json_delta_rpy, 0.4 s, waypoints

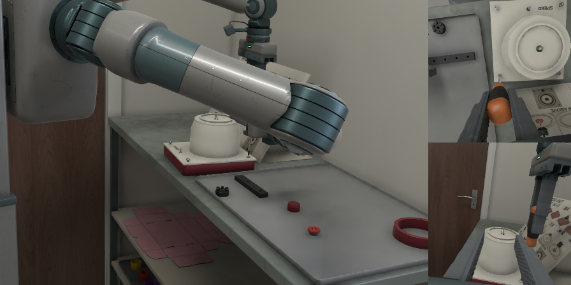R 520 -138 198, 19 98 -5, 98 -19 0, 50. L 625 -49 201, 0 0 -100, 17 99 0, 29. Base. Camera -430 -1273 554, 58 76 -28, 81 -59 5

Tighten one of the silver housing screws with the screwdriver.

{"right": {"position": {"x": -0.2, "y": 0.2, "z": 0.0}}, "left": {"position": {"x": -0.4, "y": 2.1, "z": -6.6}, "rotation": {"roll": -0.1, "pitch": 0.0, "yaw": 46.7}, "grip": 0.14}, "base": {"forward": 0.0, "left": -0.1, "turn_left": 0.0}}
